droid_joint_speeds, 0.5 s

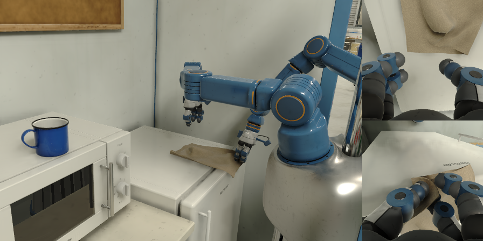R joints -12 71 10 94 -23 24 -95, 419 105 871, -12 31 -94, -67 67 31, 0, tips 0 -2 115, 15 26 116, -18 12 121. L joints 39 80 77 61 89 -92 156, 597 277 986, -4 -4 -100, -71 71 0, 47, tips 0 35 116, 15 -34 118, -15 -34 118. Torso joints 288. Camera -715 722 1426, 91 -27 -31, -27 -96 5

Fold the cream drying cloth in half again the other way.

[0.00, 0.00, 0.00, 0.00, 0.00, 0.00, 0.00, 1.00, 0.000, 0.000, 0.000, 0.000, 0.000, 0.000, 0.000, 0.000, 0.000, 0.15, -0.04, 0.08, 0.41, 0.22, -0.11, 0.28, 0.48, 0.000, 0.000, 0.000, 0.000, 0.000, 0.000, 0.000, 0.000, 0.000, 0.000]
